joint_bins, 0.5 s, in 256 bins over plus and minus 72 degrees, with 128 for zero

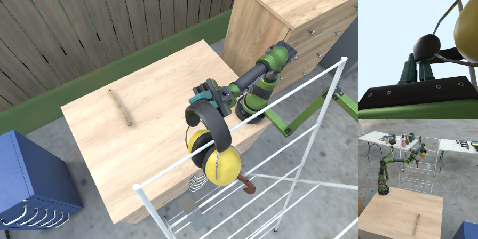R joints -28 10 -19 78 8 -54 -2, 514 130 721, 63 22 74, 6 94 -33, 12. Camera 674 303 1106, -25 -38 -89, -84 54 0

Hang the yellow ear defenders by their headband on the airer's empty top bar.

133 126 126 137 88 122 139 0
